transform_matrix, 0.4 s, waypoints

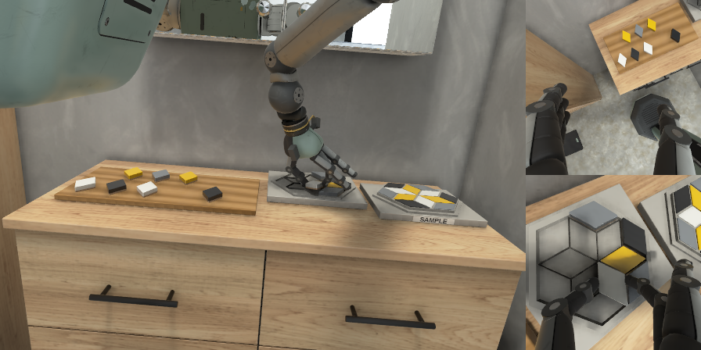R 654 -373 45, 24 -41 -88, -53 -82 23, 36, tips 0 -30 145, 23 91 138, 0 24 147, -23 88 139. L 425 264 334, 41 -13 -90, -51 -85 -11, 126, tips 0 76 145, 23 -74 147, 0 -74 147, -23 -74 147. Base. Camera -208 -209 315, 96 -4 -29, -2 -100 7
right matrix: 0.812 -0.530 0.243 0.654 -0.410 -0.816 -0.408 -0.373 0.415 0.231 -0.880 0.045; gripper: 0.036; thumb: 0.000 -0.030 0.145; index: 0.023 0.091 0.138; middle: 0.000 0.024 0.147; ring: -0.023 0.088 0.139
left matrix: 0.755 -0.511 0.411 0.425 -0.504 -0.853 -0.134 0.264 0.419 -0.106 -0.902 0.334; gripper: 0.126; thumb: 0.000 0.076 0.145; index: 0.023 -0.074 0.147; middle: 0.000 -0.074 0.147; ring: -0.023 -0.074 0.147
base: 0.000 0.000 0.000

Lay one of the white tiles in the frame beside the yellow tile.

right matrix: 0.812 -0.530 0.244 0.654 -0.410 -0.816 -0.407 -0.373 0.415 0.231 -0.880 0.045; gripper: 0.038; thumb: 0.000 -0.031 0.145; index: 0.023 0.093 0.138; middle: 0.000 0.025 0.147; ring: -0.023 0.088 0.140
left matrix: 0.755 -0.511 0.411 0.425 -0.504 -0.853 -0.135 0.264 0.419 -0.105 -0.902 0.333
